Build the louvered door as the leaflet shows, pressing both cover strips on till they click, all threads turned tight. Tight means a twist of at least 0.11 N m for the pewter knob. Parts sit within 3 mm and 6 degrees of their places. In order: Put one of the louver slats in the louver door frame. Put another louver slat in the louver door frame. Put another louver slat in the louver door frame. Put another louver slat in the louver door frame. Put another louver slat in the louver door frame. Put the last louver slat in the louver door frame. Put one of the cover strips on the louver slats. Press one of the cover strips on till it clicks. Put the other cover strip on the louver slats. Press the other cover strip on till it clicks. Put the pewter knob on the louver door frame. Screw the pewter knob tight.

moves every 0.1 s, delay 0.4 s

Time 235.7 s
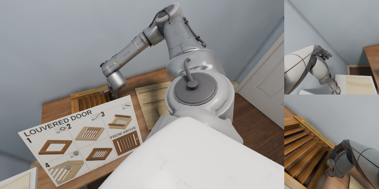C550 R457655382501600501447500585041t514522634i525579636m507579635r489543571e531546380 L350527247500600500581500441103t509510633i525388635m506387635r489387631e373522155 E446550

hold
hold
hold
hold
Rt501504500i500496500m500496500
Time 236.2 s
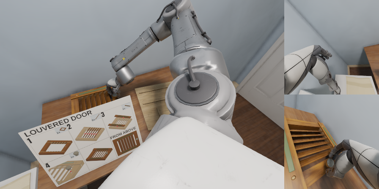C550 R458655382500600500419500558041t514522634i525579636m507579635r489543571e538541379 L350527247500600500581500441103t509510633i525388635m506387635r489387631e373522155 E446550

Rt501506500i500495500m500495500
Ri500495500m500495500
Rt501505500i500495500m500495500
Rt501504500i500495500m500495500
Rt501504500i500495500m500495500
Rt500499500i500494500m500498500
Rt500502499i500499499
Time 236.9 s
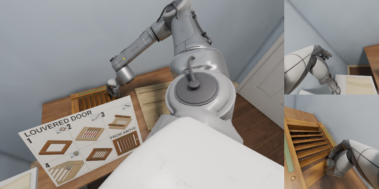C550 R458655382500600500419500559031t515527634i525575636m507575635r489543571e538541379 L350527247500600500581500441103t509510633i525388635m506387635r489387631e373522155 E446550

Rt501507498i500497499m500497498r500500499
Rt501512497i499496498m500495498r500500497
R501499499500505500500t501509498i499497499m500496498
R500499499500515500500t501509498i499496499r500500497
R500499499500528499500t501508498r500500497
R500499499500539499500t501509498r500500497e478516502
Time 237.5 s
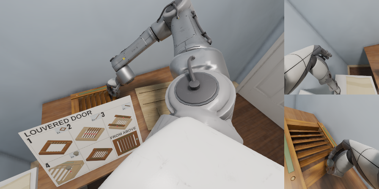C550 R458655382500600500419500559025t515529634i526570635m507571635r489543571e538541379 L350527247500600500581500441103t509510633i525388635m506387635r489387631e373522155 E446550

R500499499501546500500t501511498i500495499m500495499r500500497
R500499499501549500500t501511498r500501497
R500499499501550499500t501512497r500501497e461521498
R500499498500549499500t501512497r500501497
R500499498500549499500t501512497r500501498
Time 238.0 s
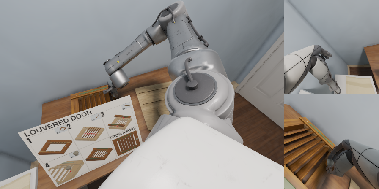C550 R457655382500600499454501589024t515530634i525570635m507570635r489543566e534545380 L350527247500600500581500441103t509510633i525388635m506387635r489387631e373522155 E446550

R500499499500549499500
R501499499500550499500t501511497m499495498r500501499
R501499498500549500500
R501500499500549500500
R500499499500549500500
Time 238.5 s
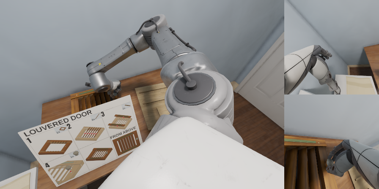C550 R458654382500600500543500590023t515530634i526570635m507570636r489545561e518555379 L350527247500600500581500441103t509510633i525388635m506387635r489387631e373522155 E446550

R501499499500549500500
R501500499500548500500t501511497i498494498r500501499
R501500499500543500500
R501499498500533500500
R501499498500520501500
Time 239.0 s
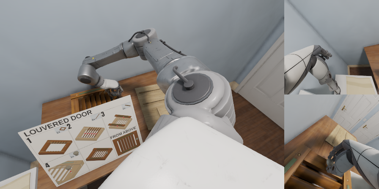C550 R458654382500600500598500520023t515531634i526570636m506570635r489546561e509566375 L350527247500600500581500441103t509510633i525388635m506387635r489387631e373522155 E446550

R501499499500509501500
Rt501511497
Rt501511497
Rt501511497
R500499499500499500500t500505499i500497499m500498499
